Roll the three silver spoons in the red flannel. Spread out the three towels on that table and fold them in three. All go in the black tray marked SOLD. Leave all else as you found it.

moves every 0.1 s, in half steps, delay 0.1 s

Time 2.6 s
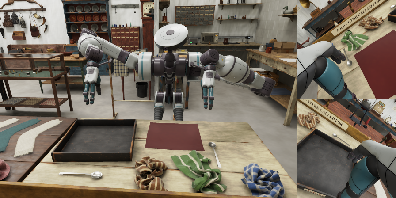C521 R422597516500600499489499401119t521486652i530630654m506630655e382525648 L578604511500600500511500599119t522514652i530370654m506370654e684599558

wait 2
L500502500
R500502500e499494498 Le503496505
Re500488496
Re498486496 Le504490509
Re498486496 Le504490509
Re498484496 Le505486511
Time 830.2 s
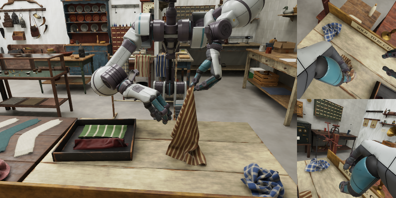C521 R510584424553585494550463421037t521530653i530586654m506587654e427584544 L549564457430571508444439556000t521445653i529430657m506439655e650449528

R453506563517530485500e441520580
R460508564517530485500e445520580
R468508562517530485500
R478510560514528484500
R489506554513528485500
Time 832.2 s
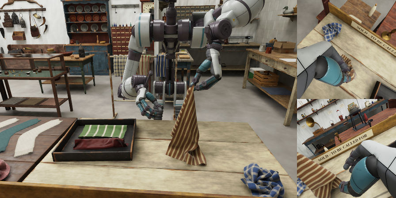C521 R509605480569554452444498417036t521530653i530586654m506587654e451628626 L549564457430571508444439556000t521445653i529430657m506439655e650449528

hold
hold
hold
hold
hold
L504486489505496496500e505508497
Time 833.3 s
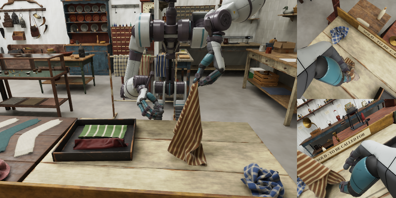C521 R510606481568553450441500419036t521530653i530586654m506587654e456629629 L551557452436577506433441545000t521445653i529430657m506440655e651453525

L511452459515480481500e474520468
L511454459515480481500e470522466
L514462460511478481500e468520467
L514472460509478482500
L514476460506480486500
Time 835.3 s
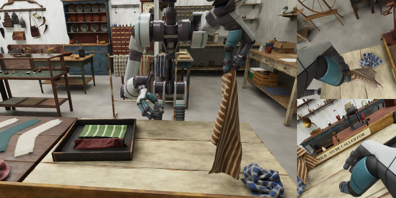C521 R510606481568553450441500419036t521530653i530586654m506587654e456629629 L566535414475597493408474472000t522445653i529430657m506442654e615459505

hold
hold
hold
hold
hold
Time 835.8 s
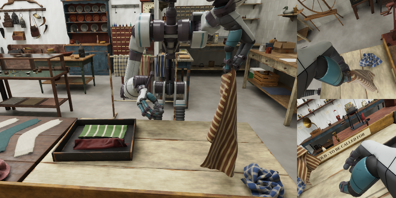C521 R510606481568553450441500419036t521530653i530586654m506587654e456629629 L566535414475597493408474472000t522445653i529430657m506442654e615459505

hold
hold
hold
hold
hold
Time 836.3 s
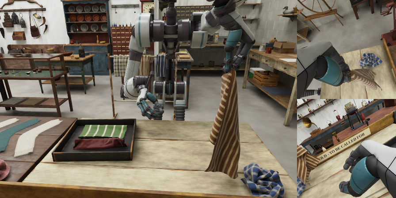C521 R510606481568553450441500419036t521530653i530586654m506587654e456629629 L567535414475597492408474472000t522445653i529430657m506442654e615459505

hold
hold
hold
hold
hold
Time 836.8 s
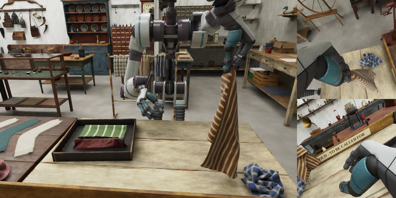C521 R510606481568553450441500419036t521530653i530586654m506587654e456629629 L566535414475597492408474472000t522445653i529430657m506442654e615459505

hold
hold
hold
hold
hold
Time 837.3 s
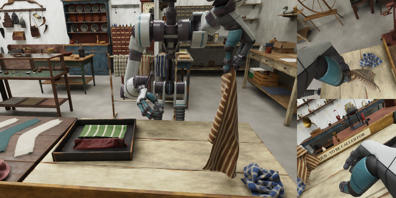C521 R510606481568553450441500419036t521530653i530586654m506587654e456629629 L566535414475597492408474472000t522445653i529430657m506442654e615459505

hold
hold
hold
hold
hold
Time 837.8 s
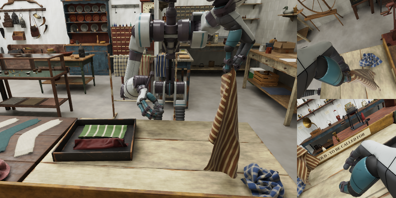C521 R510606481568553450441500419036t521530653i530586654m506587654e456629629 L566535414475597492408474472000t522445653i529430657m506442654e615459505

hold
hold
hold
hold
hold
hold
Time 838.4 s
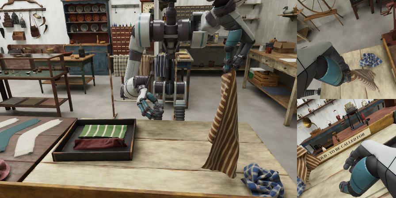C521 R510606481568553450441500419036t521530653i530586654m506587654e456629629 L566535414475597492408474472000t522445653i529430657m506442654e615459505

hold
hold
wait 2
L499516503499500503500
L500534504500500504500
L502550508498500505500e518514496
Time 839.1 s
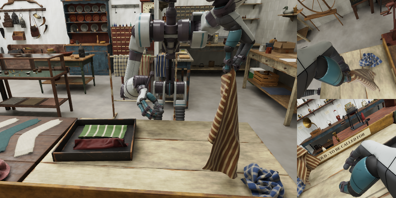C521 R510606481568553450441500419036t521530653i530586654m506587654e456629629 L566536414475596492408473472000t522445653i529430657m506442654e616459505

R502500499 L502554508497500508500
L500556509497500508500e535532494
L501556511499500507500e538544491
L499552512498500505500
L496542511
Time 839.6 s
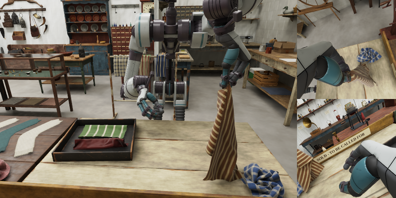C521 R510606481568553450441500419036t521530653i530586654m506587654e456629630 L566551417469595491409468472000t522445653i529430657m506442654e623467504

L494538516
L493530521
L492524529
L492526533
L488526539501500502500e512496506
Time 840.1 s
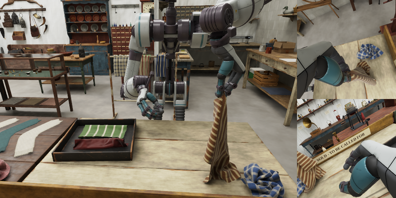C521 R510606481568553450441500419036t521530653i530586654m506587654e456629629 L564560422468594490410466473000t522445653i529430657m506442654e627470504

L484524545
L483520548
L482520549
L481520552
L481520553e505490506
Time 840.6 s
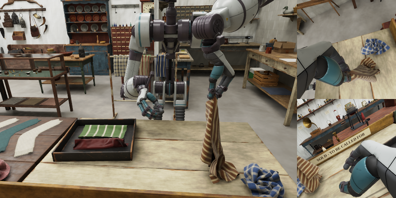C521 R510606481568553450441500419036t521530653i530586654m506587654e456629629 L561566432467594490410466473000t522445653i529430657m506442654e631469505

L481518553
L481516552
L482516549
L484514545
L485514543e500490504
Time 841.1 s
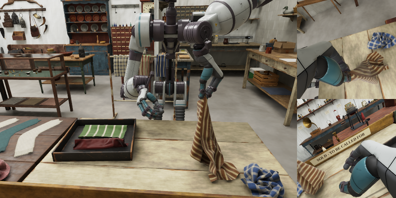C521 R510606481568553450441500419036t521530653i530586654m506587654e456629629 L556571447467594490410466473000t522445653i529430657m506442654e632468507

L487512537e478462509
L486510531e465450510
L488508526e461452510
L495504513e478468509
Le494486505
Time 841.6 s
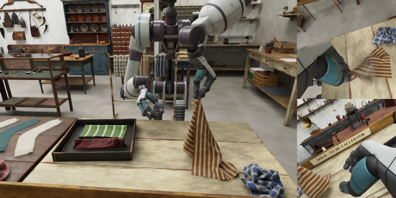C521 R510606481568553450441500419036t521530653i530586654m506587654e456629629 L552575458467594490410466473000t522445653i529430657m506442654e627459509

hold
L501496497
hold
hold
L496498502
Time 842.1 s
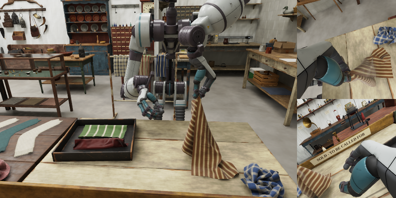C521 R510606481568553450441500419036t521530653i530586654m506587654e456629629 L553575458467594491410466473000t522445653i529430657m506442654e626457509

hold
hold
L500500500
hold
hold
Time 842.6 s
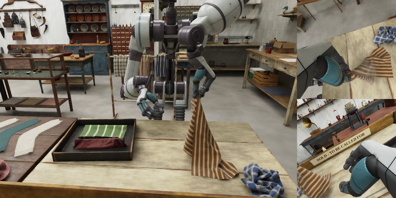C521 R510606481568553450441500419036t521530653i530586654m506587654e456629629 L552575459467594491410466473000t522445653i529430657m506442654e625457509

hold
hold
hold
hold
hold
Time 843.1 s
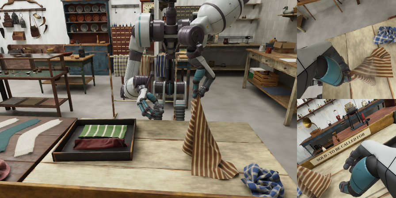C521 R510606481568553450441500419036t521530653i530586654m506587654e456629629 L552575459467594491410466473000t522445653i529430657m506442654e625457509

hold
hold
hold
hold
hold
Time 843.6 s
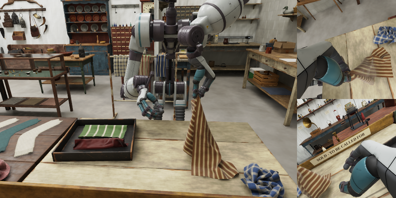C521 R510606481568553450441500419036t521530653i530586654m506587654e456629629 L552575459467594491410466473000t522445653i529430657m506442654e625457509

hold
hold
hold
hold
hold
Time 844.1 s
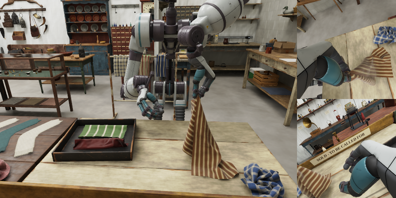C521 R510606481568553450441500419036t521530653i530586654m506587654e456629629 L552575459467594491410466473000t522445653i529430657m506442654e625457509

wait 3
Re474492493
Re449486487
Re440482482
Re440480482
Re440478482 L500500500
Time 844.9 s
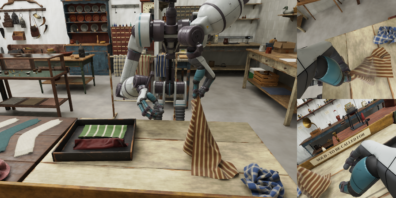C521 R510606481568553450441500419036t521530653i530586654m506587654e447627627 L552575459467594491410466473000t522445653i529430657m506442654e625457509

Re441476480
R503502501500502500500t500502500i500498500m500498500e463484487 L498500501
R506504508500508500500t500503500m500499500e511504508 L491500500
R511506517499516498500t500499500i500501500m500500501e554522529 L484500499e479494497
R516508523499522498500t500501500i500499500m500500501e583530542 L480500501e473492495
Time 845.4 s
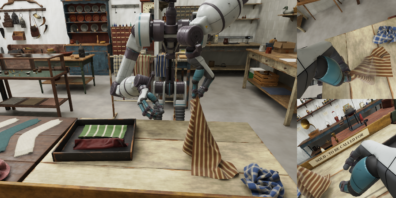C521 R511607482566553447437500422033t521532653i530585654m506585654e438624625 L551575458467594491410466473000t522445653i529430657m506442654e625457509

R519508524499526498500t501507499i500495499m500498500e601530547 L476496501e471492496
R521510525499528498500t500501500i500499500e604524550 L473496500499502498500e469492495
R521512525498528501500t500504500i500498500m500497499e589516541 L470500499e468496493
R521512521498530501500t499497501i500502501m500499500e572510529 L468498498e468496493
R522512518499530498500m500501500e562508519 L468498498e466496494
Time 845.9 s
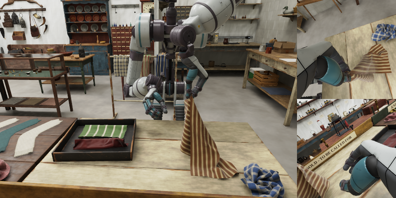C521 R515609488552551432420500440029t522534653i530583654m506583654e462630636 L544575458468594491409467474000t522445653i529430657m506442654e617455508

R523510515499530498500e554508507 L466498499502500499500e464496495
R524510513498528501500m500501500e547508497 L466500499502502499500e465500492
R525508506498528501500e542506486 L466498499e466498494
R528510502499528498500e541506475 L468498498
R531508500499528498500e542506468 L468498498499500498500
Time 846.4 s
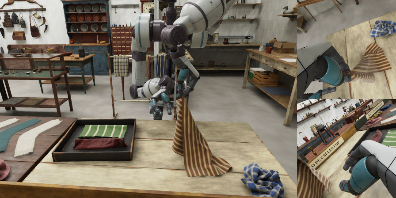C521 R520612491534550420408500461032t521532653i530584655m506584654e476632638 L535575458469595492409468474000t522445653i529430657m506442654e607454506

R532512502498530501500e542508462 L470502499
R533506499498530501500e540506454 L470496499500502500500
R533508499500528500500e536504451 L473498500500502500500
R530506499500524500500e531502449 L475498499
R526508499500522500500e529502455 L478500500
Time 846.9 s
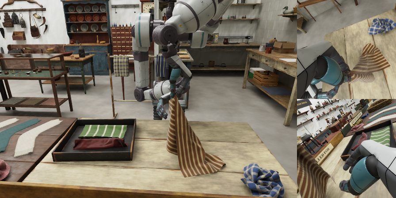C521 R528614491509548413401500490032t521532653i530584655m506584654e486633627 L527574458470595492408469475000t522445653i529430657m506442654e600455505

R521506498500518500500e534500470 L482500500
R517504498500514500500e535498485 L487498500
R509502500
hold
hold
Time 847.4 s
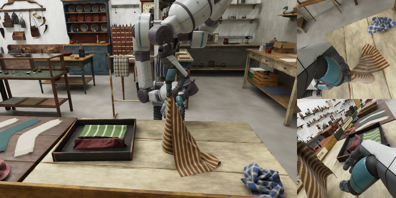C521 R532615491498547412400500502032t521532653i530584655m506584654e494633620 L523574458470595492408469475000t522445653i529430657m506442654e596456505

hold
hold
hold
L502500499
R499502498 L504500498
hold
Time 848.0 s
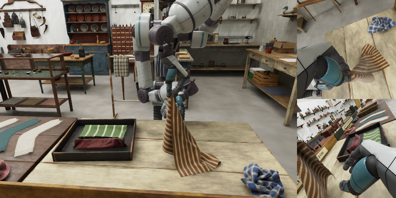C521 R532615491498547412400500502032t521532653i530584655m506584654e494633620 L523574458470595492408469475000t522445653i529430657m506442654e597456505

R500500500
hold
hold
hold
hold
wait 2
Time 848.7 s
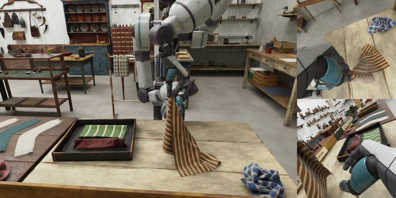C521 R532615491498547412400500502032t521532653i530584655m506584654e494633620 L524574458470595492408469475000t522445653i529430657m506442654e597456505

hold
hold
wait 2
R499502494500504500500
R497504488498508501500
R497508484497510499500e508498476
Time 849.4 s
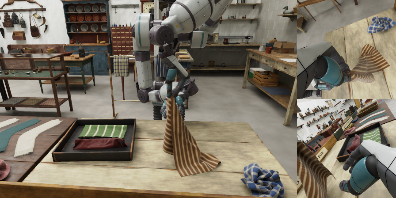C521 R532615490497547412400500503032t521532653i530584655m506584654e495633619 L523574458470595492408469475000t522445653i529430657m506442654e597456505

R498508481497512499500e503498465 L499500498502500499500
R496510478500512500500e504498458
R495510476500514500500e506498457
R495510476500514500500e508496456
R497508475498514501500e508494456
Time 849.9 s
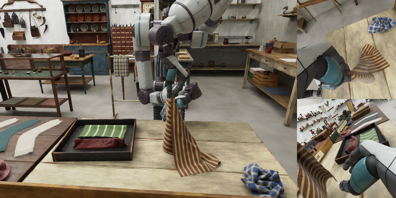C521 R530618485487546412401500514032t521532653i530584655m506584654e496633611 L523574458470595493408469475000t522445653i529430657m506442654e596456504

R498510477498514501500e508492456
R496510478500514500500e506492457
R496508478500514500500e505492460 L500500500
R496510482500512500500e504494462
R497508484500510500500e499494467
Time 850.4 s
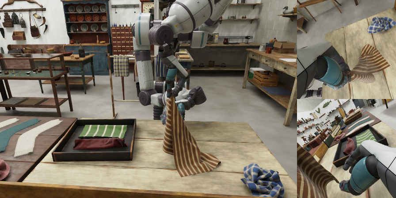C521 R528620478475544414404500527032t521532653i530584655m506584654e498631599 L523574458470595492408469475000t522445653i529430657m506442654e596456505

R498504487500506500500e497494470
R498500492500504500500e498496481
R499502498e499498494
hold
hold
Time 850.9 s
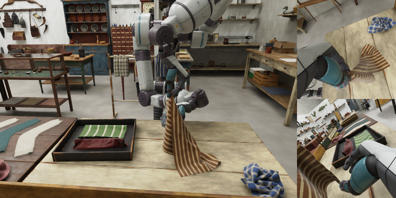C521 R527622476470544415406500533032t521532653i530584655m506584654e497630593 L523574458470595493408469475000t522445653i529430657m506442654e596456504

hold
hold
hold
hold
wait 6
R498502492e490498489
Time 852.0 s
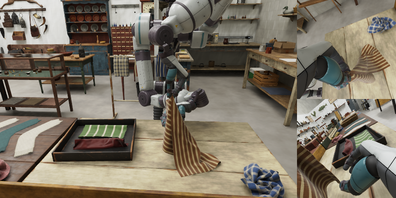C521 R527621476470544415406500533032t521532653i530584655m506584654e497629593 L523574458470595493408469475000t522445653i529430657m506442654e596456505

R495506485e482496477
R492508479e480494472
R490508476e482494471
R490506474e487494477
R490508476e495496485
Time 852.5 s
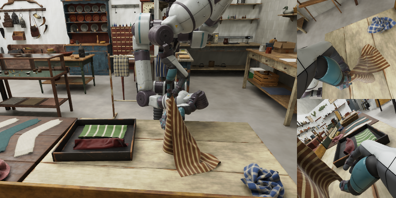C521 R526623472470544415406500533032t521532653i530584655m506584654e494628587 L523574458470595493408469475000t522445653i529430657m506442654e596456505

R490508476e498496487
R490510476e498496487
R490510474e496496487
R490510474
R491508478
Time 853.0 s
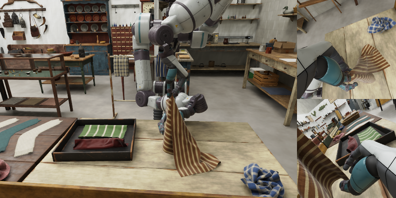C521 R523625465470544415406500533032t521532653i530584655m506584654e493627583 L523574458470595492408469475000t522445653i529430657m506442654e596456505

R494504483
R496504491
hold
hold
hold
R498498501t500503500i500497500m500499500
